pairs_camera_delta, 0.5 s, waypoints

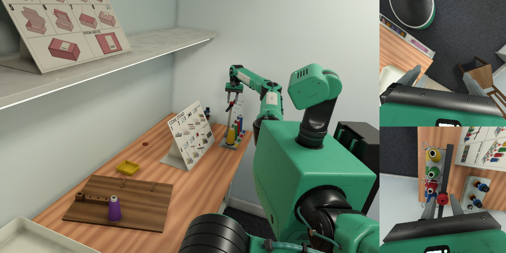R 278 -164 1802, -8 89 44, -99 -10 4, 37. L 7 325 374, -8 90 43, 8 44 -90, 110. Base. Camera 881, 8 -90 -43

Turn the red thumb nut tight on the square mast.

R: position x=+0 y=+0 z=-1 rotation rx=-0.1 ry=+1.0 rz=+0.4 grip=-37 | L: position x=+0 y=+0 z=+0 rotation rx=+0.1 ry=+0.0 rz=+0.0 | base forward=+0 left=+0 turn_left=+0.0
